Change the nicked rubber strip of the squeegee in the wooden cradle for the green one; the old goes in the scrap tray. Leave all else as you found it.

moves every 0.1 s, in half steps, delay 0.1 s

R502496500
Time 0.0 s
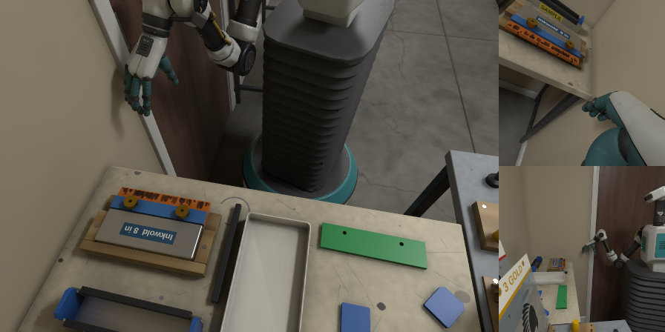C555 R444630392500600500452500412096t515488623i521606624m504606625r487607622l472604602e488643448

R504492500
R504482500e498486504
R504468500e500472506
R502452502e500456508
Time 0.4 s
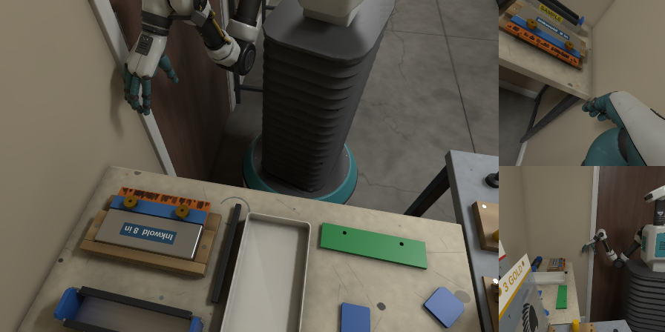C555 R444628392500600500452500412096t515488623i521606624m504606625r487607622l472604602e488642448

R504446502e500450506
R504440502e498444504
R502444500e500446504
R502448500e500448508
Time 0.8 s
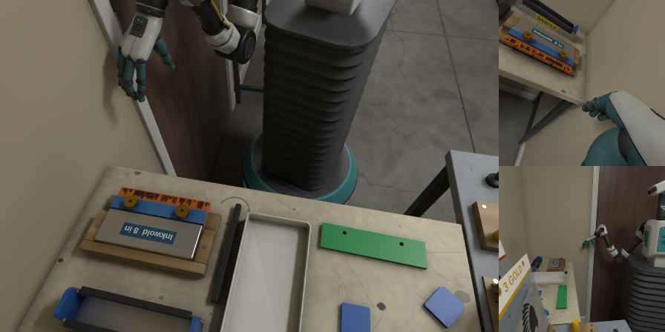C555 R444617393500600500452500412096t515488623i521606624m504606625r487607622l472604602e488632448

R502450500e502450508
R504450500e502450508
R504452500e502452508
R504452500e502452508
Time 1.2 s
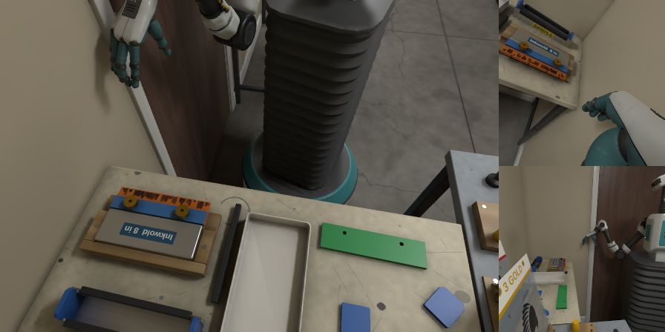C555 R444607393500600500452500412096t515488623i521606624m504606625r487607622l472604602e488622449

R502454500e502454510
R502452500e500452508
R502452500e500452508
R502450500e500452506
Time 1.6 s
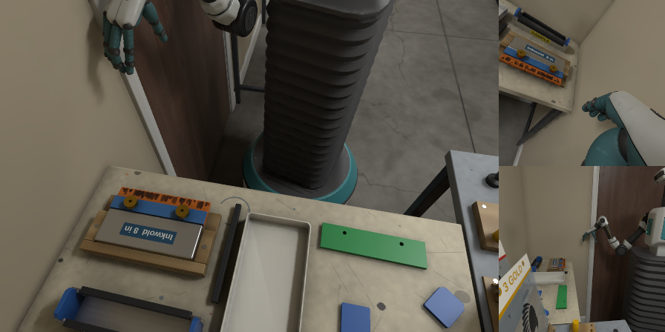C555 R444599392500600500452500412096t515488623i521606624m504606625r487607622l472604602e489612450

R504452500e500454508
R504454502e500456508
R504460500e502458510
R502472500e504466512
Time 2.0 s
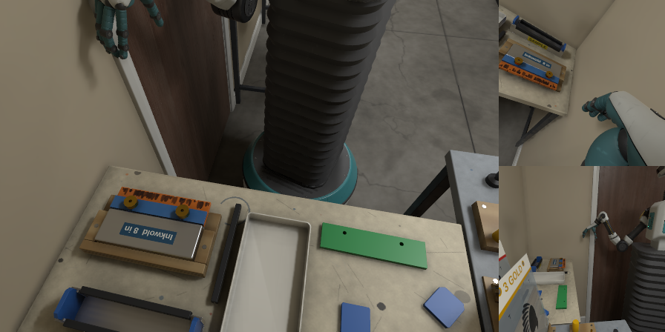C555 R444590392500600500452500412096t515488623i521606624m504606625r487607622l472604602e489602450

hold
R504494502
hold
hold
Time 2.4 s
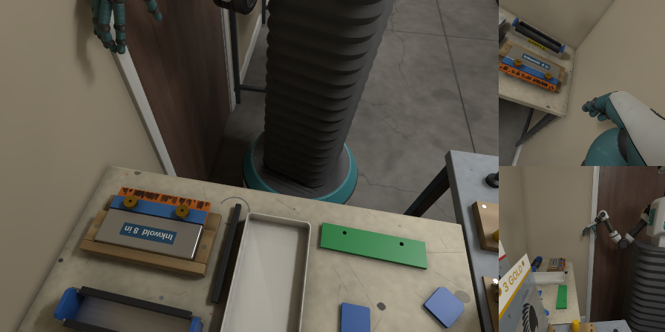C555 R444588393500600501452501412096t515488623i521606624m504606625r487607622l472604602e490598452

hold
hold
B501501502
B507504510
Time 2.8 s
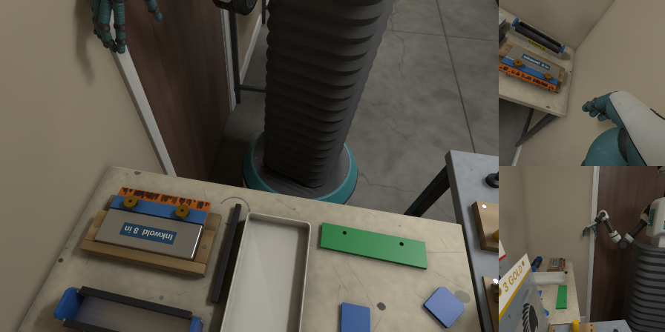C555 R444588392500600500452500412096t515488623i521606624m504606625r487607622l472604602e490598451

B515510523
R502498492 B524516537
B531522548
B537526557
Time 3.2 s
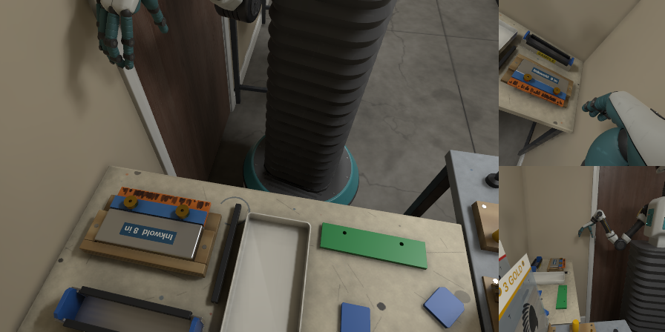C555 R452587376500600500459500409096t515488623i521606624m504606625r487607622l472604602e493598440

B540529562
B542531566
B542531565
B539528562
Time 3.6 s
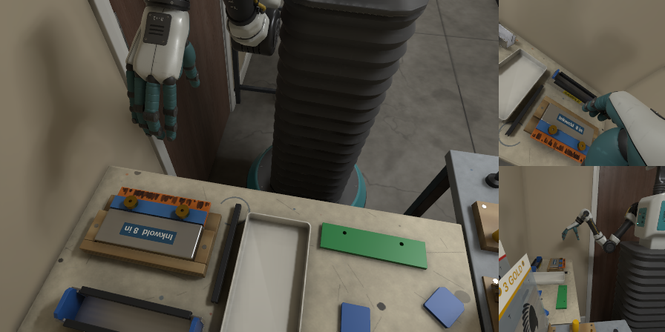C555 R476588336500600501477501403096t515488623i521606624m504606625r487607622l472604602e503598409

B535525556
B530521547
B523516535
B514509521
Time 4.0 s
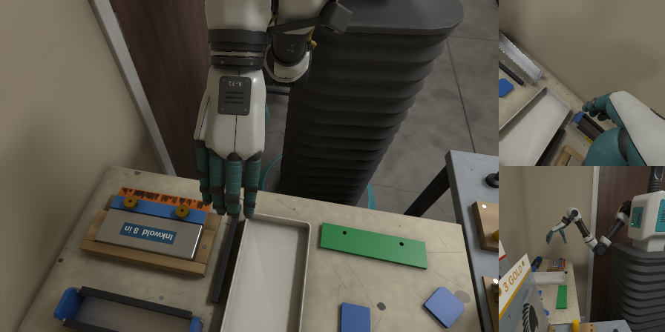C555 R501587307500600501492501400096t515488623i521606624m504606625r487607622l472604602e516598382

B505503508
hold
hold
hold
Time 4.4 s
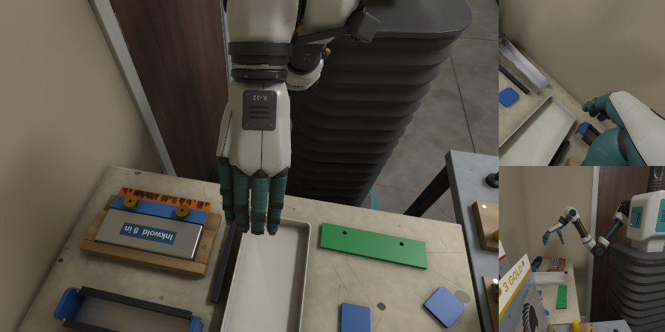C555 R505587304500600500495500400096t515488623i521606624m504606625r487607622l472604602e520598377

hold
hold
hold
hold
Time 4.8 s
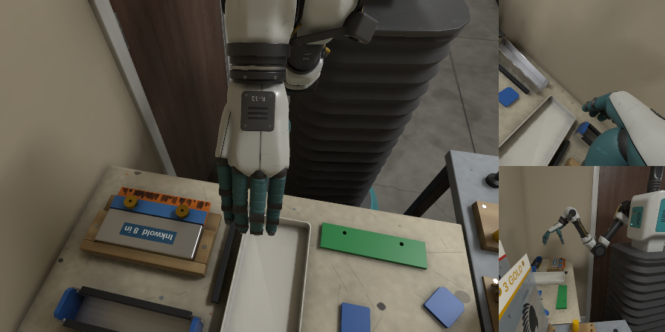C555 R505587304500600501495501400096t515488623i521606624m504606625r487607622l472604602e520598377

hold
hold
hold
hold
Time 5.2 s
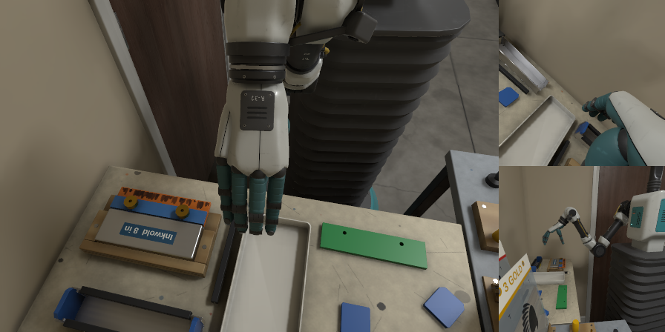C555 R505587304500600500495500400096t515488623i521606624m504606625r487607622l472604602e520598377

Rr500498500
Ri501500500m501500500r500475500l501490505
Ri502500500m502500500r501445484l504460505
Ri502500500r502441458l507438483
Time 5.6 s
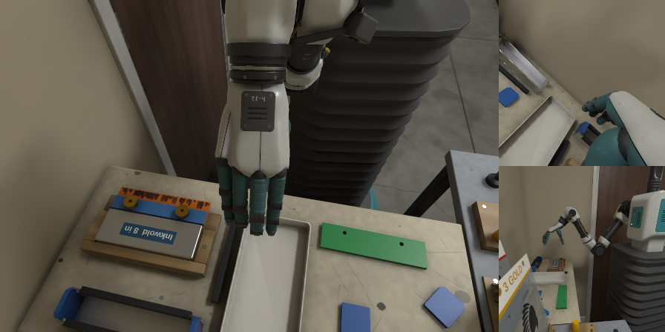C555 R505587304500600500495500400096t515488623i522605624m505606625r487590622l472598606e520598377

Rr502463446l506449456
Rr501488463l503477457
Rr501499485l500498474
Rr500501497l500500494
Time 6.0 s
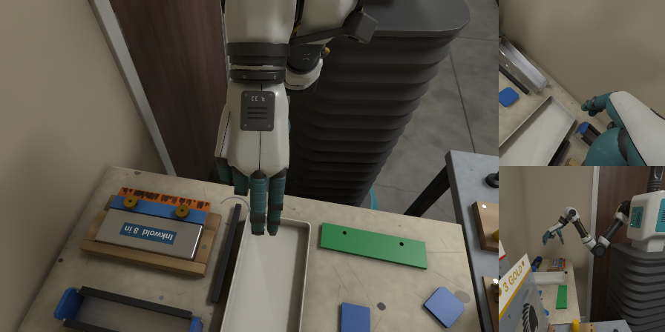C555 R505587304500600500495500400096t515488623i523606624m506606625r490540568l479538566e520598377

R498500504500502500500t500506501i500491501m500493500r500500498l500500496
R476512512500508500500t500512501i500485501m500488500r500500499
R450528521500514500500t500514501i501486500m500488500
R420544531500522500500t500513500i501489500m500488500
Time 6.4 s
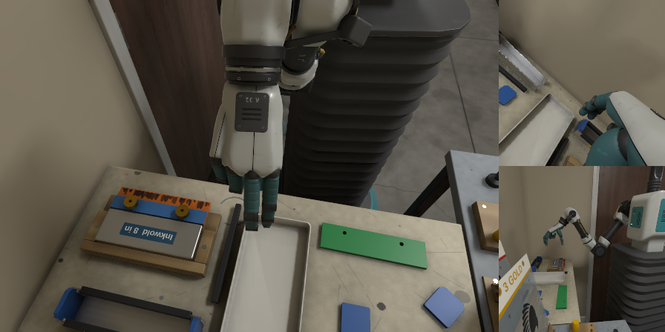C555 R502589305500600500492500400084t515497624i523593626m506597625r490540566l478539560e518599378

R401554538500528500500t500506500i500495500m500489500
R391560542500532500500t500506500i500496500m500495500
R391560542498532500500t500502500i500499500m501500500
R389562540498532502500t500514500i500494500m500496500r500500499l501501499
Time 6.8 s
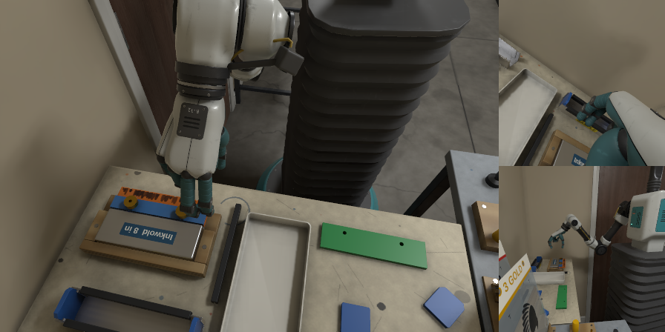C555 R482600312501600501473501404065t515507624i524585625m506587625r490540566l478539560e496602394

R389562540500532502500t500501500i500499500m500499500r501500500l501500500
R391562540500532500500t500513499i499493500m500492499r500500499l501500499
R391560540500530500500t500496500i500502500m500499500r500500501l500500501
R397558538498530502500t500496500m500501500
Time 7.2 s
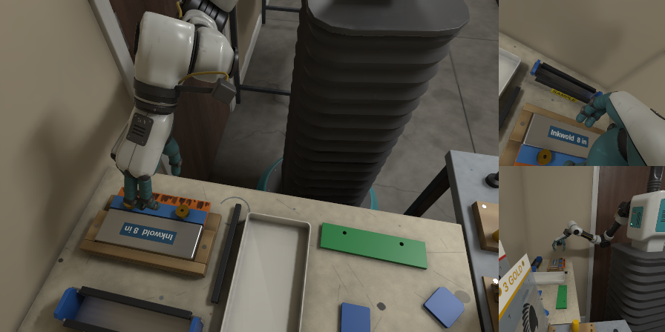C555 R460613320500600500453501412050t515516624i523581625m506582625r490540565l479539559e473594415

R405552535500528502500
R430540525500522500500
R452526517500514500500
R476512508
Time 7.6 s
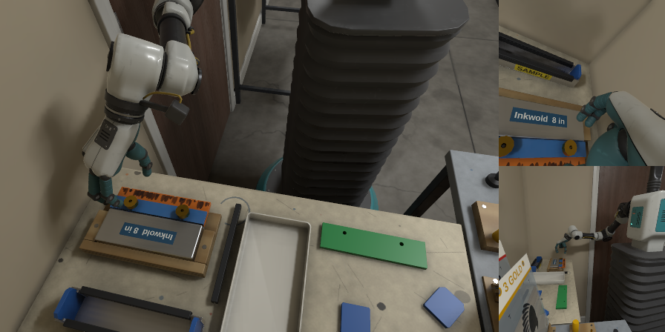C555 R443623326501600500439501421060t515510624i524584625m506585625r490540566l479539560e461584426

R492502504500502502500
hold
hold
hold
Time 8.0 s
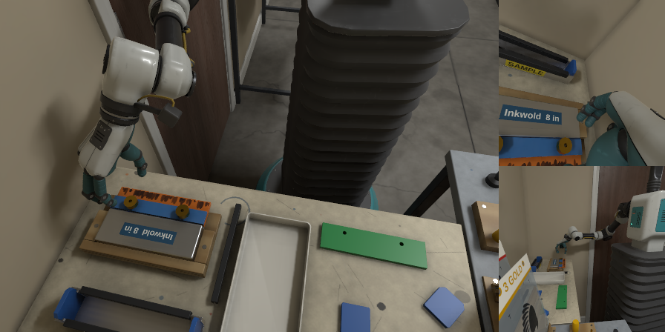C555 R440624327500600500437500422060t515510624i524584625m506585625r490540566l479539560e460582427

hold
R504496498
R506494498
hold
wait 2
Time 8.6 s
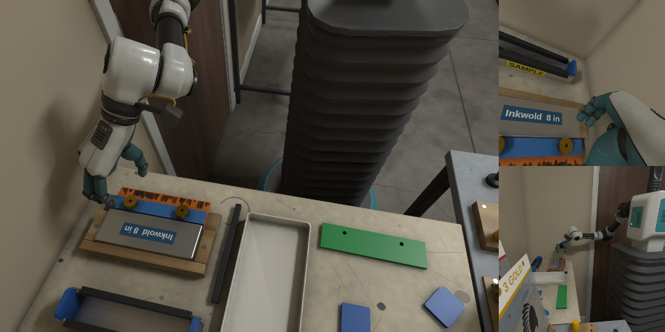C555 R441624327500600500437500422060t515510624i524584625m506585625r490540566l479539560e460582427

R498504498500520500500t500508500i500493500m500493500
R496512498500542500500t500505500i500498500m500498500r500500499l500500499
R494522498500562500500t501522497i499490499m500490498r500500498l500500498
R494526498500574500500t500504500i500495500m500495500r500500499l501500500
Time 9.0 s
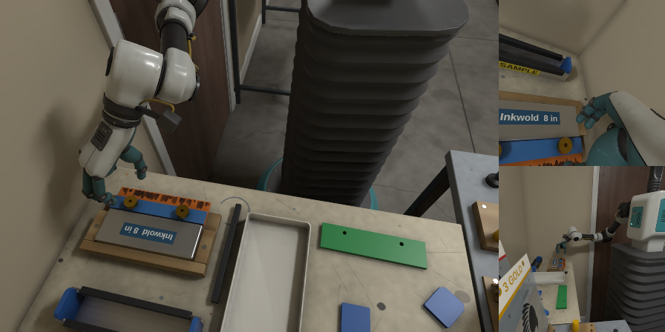C555 R440625326500600500428500430051t515515624i524580625m506581625r490540566l479539560e465588424

R494528498500578500500t500502500i500495500r500500501
R494526498500578500500t500501500r500500501l500500501
R494520500502566502500t502521494i499490498m500491497r500500498l500500498
R496516500502556502500t500498500i500499500m500498500r499500500l499500500
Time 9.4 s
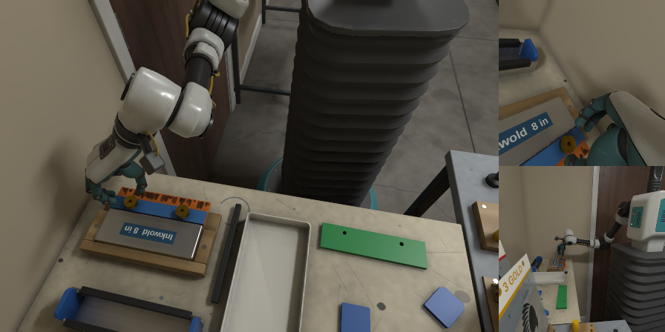C555 R438631326501600499403501474038t515522624i523575625m506576625r490540566l479539560e480599410

R500514500500546502500m500500501r500500501l500500501
R502512500500542500500l500500501
R502512502500532500500
R502512502500524500500
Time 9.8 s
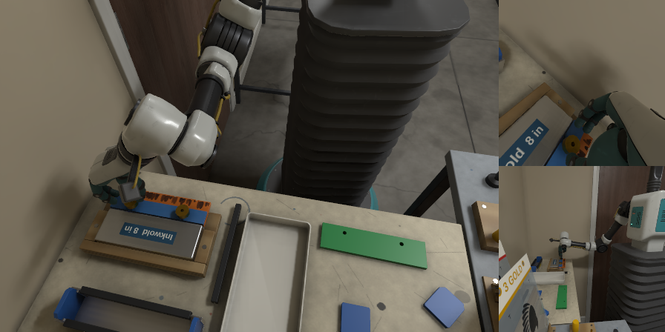C555 R438635326500600500400500508037t515522624i523573625m506573625r490540566l478539560e487600400

R502518502500512500500
R502522502
hold
R502504502
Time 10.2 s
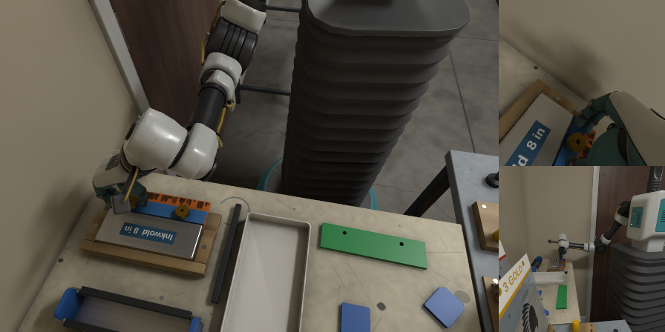C555 R438638326500600500402500519038t515520624i523573625m506573625r490540566l478539560e489600397

hold
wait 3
R500496502500502500500
hold
hold
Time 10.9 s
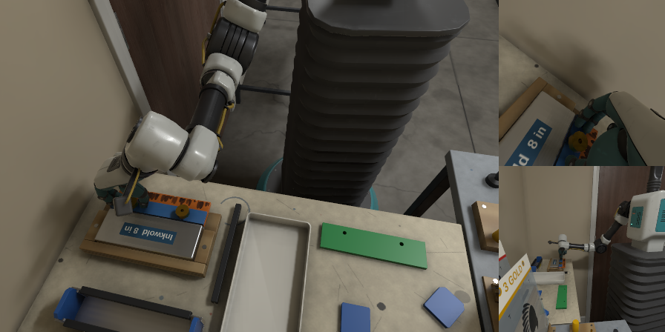C555 R438639326500600500402500519038t515520624i523573625m506573625r490540566l478539560e490600397

hold
R504496502500498502500t500505500i500496500m500495500
hold
R506498500500496500500i500496500m500495500
Rt500503500i500496500m500495500
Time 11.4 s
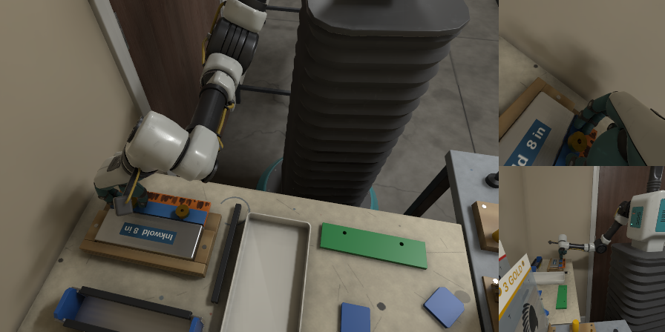C555 R438639326500600500402500519032t515524624i523570625m506570625r490540566l478539560e490601398

R504498500500496500500t500503500i500496500m500495500
R502496502i500496500m500495500
R502496502500496500500t500503500i500496500m500495500
R502496502500494500500t500503500i500496500m500499499
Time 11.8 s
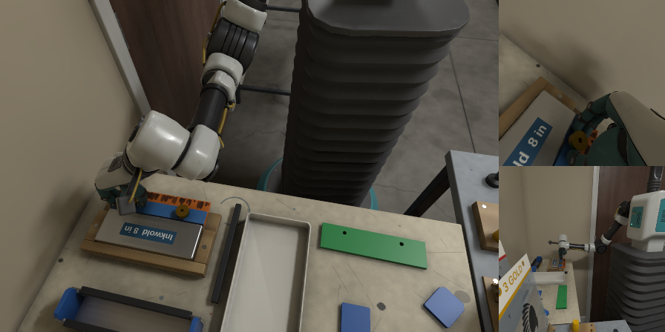C555 R438639326500600500401500516024t515527624i523566625m506564626r490540566l478539560e490601398

R502498500500478500500t500499500i500495500m500500499
R502498500500458500500t500505499i500497499m500495498r500500499
R502496502500432500500t501517495i499492497m500489496r500500497l501500498
R502496502500412500500t502527491i498489496m499487495
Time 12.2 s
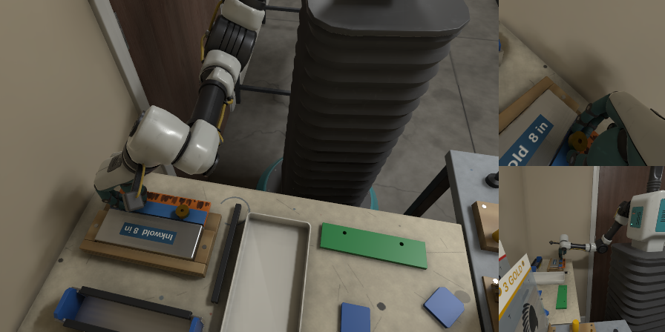C555 R438639326500600500400500502022t516527624i524563626m506563625r490540566l478539560e488601402

R502496502498400500500i498488496r500500497l501501497
R502496500498402500500t502528489i498487495m499488495r500500497
R504496500498412500500t502528489i498485495r500500497l501500497
R502496500500428500500r500500497l500500498
